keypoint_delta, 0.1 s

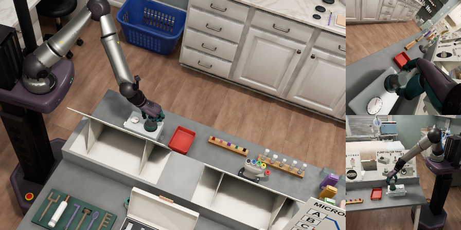R 52 1530 1111, -1 100 0, 100 1 -8, 46, tips 15 16 124, 24 77 125, 6 77 125, -10 41 58, -21 40 53. Base. Camera 2514, 8 80 59, 99 -10 0

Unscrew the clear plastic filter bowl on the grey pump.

R499500499526500470480499534t504543486i498478495m500480494r499501499l500501498 B500500500
